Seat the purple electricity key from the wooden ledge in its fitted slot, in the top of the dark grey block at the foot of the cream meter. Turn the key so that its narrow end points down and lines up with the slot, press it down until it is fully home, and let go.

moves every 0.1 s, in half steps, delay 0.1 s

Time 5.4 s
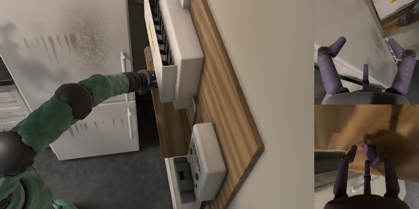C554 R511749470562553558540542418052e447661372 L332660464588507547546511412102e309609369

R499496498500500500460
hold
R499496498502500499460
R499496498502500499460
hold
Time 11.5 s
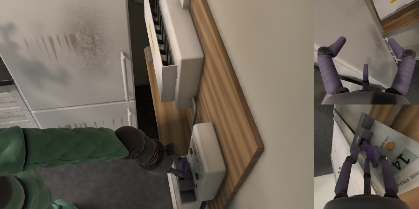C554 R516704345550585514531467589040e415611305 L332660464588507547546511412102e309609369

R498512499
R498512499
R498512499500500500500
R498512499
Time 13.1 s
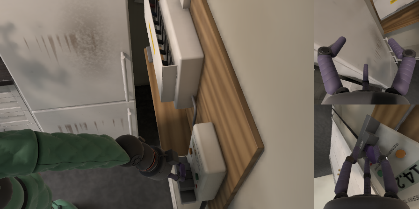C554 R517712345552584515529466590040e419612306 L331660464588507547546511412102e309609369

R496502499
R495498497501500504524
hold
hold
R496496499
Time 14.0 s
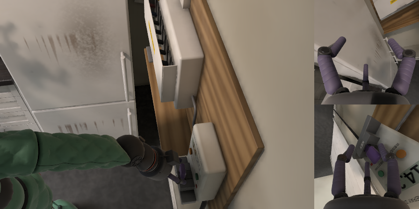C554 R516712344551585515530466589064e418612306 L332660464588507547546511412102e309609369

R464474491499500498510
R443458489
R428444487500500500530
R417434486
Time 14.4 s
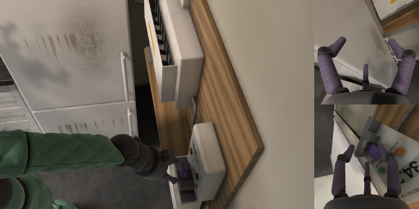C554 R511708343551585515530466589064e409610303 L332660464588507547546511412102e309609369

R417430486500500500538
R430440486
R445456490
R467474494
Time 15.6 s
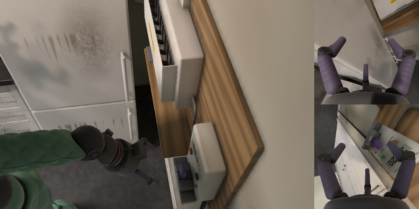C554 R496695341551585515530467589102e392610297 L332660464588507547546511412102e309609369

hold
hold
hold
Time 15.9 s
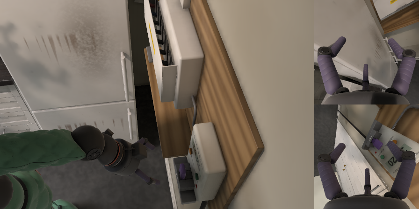C554 R496695341551585515530467589102e392610297 L332660464588507547546511412102e309609369

hold
hold
hold
hold
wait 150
done
